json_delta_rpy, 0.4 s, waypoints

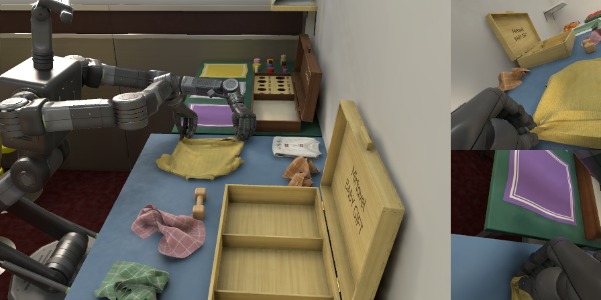R 471 148 823, -1 -34 -94, 54 79 -29, 0, tips 13 46 124, 22 56 127, 3 53 127, -12 48 122, -28 50 109. L 692 150 823, 0 -48 -88, -54 74 -40, 0, tips 18 -37 125, 24 -51 126, 4 -50 126, -12 -48 122, -28 -50 109. Base. Camera 767 -1340 1561, -8 88 -47, 100 8 -1

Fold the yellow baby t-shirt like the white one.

{"right": {"position": {"x": 0.7, "y": 3.9, "z": 2.0}, "rotation": {"roll": 0.0, "pitch": -0.4, "yaw": 0.0}, "grip": 0.39, "thumb": {"thumb_x": 2.2, "thumb_y": -26.6, "thumb_z": 0.3}, "index": {"index_x": -1.0, "index_y": 15.5, "index_z": -1.6}, "middle": {"middle_x": 1.5, "middle_y": 18.3, "middle_z": -2.0}, "ring": {"ring_x": -0.1, "ring_y": 21.0, "ring_z": 0.0}, "little": {"little_x": -0.5, "little_y": 21.2, "little_z": 0.1}}, "left": {"position": {"x": -0.7, "y": 4.0, "z": 2.8}, "grip": 0.38, "thumb": {"thumb_x": -3.0, "thumb_y": 15.8, "thumb_z": -0.5}, "index": {"index_x": -3.7, "index_y": -21.2, "index_z": -1.0}, "middle": {"middle_x": 0.1, "middle_y": -22.1, "middle_z": -0.7}, "ring": {"ring_x": 0.6, "ring_y": -20.7, "ring_z": -0.1}, "little": {"little_x": -0.4, "little_y": -23.0, "little_z": 0.2}}, "base": {"forward": -0.1, "left": 0.2, "turn_left": 0.0}}
